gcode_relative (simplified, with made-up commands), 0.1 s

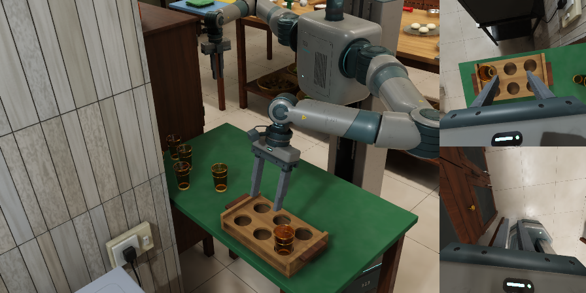R 291 -509 868, 0 0 -100, -100 1 0, 22. L 580 420 897, 25 7 -97, 26 -97 0, 76. Base. Camera 1051 1236 1648, -33 -78 -52, -90 43 -7

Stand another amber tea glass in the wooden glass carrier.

T2 G91 G1 X0.0 Y-17.9 Z0.8
